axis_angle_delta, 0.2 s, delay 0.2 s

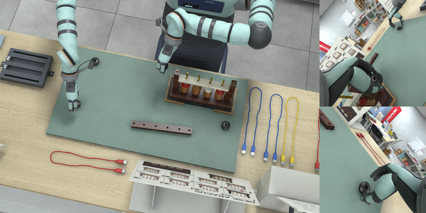R 635 -411 898, 0 0 -100, 99 14 0, 49, tips 13 8 105, 18 70 105, 3 70 105. L 460 -99 990, 0 0 -100, -98 20 0, 27, tips 13 -19 104, 18 -58 105, 3 -58 105. Base. Camera 1327 0 2583, -40 -5 -92, -18 98 3

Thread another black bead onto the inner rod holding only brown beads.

right position: 0.0 0.0 0.0; gripper: 4.9; thumb: 0.0 0.0 0.0; index: 0.0 -0.1 0.0; middle: 0.0 -0.1 0.0
left position: 0.8 4.5 7.3; rotation: 0.00 0.07 1.00 0.7; gripper: 1.2; thumb: 0.1 -1.5 -0.3; index: -0.1 1.0 -0.2; middle: 0.1 0.5 -0.1
base: 0.0 0.0 0.0
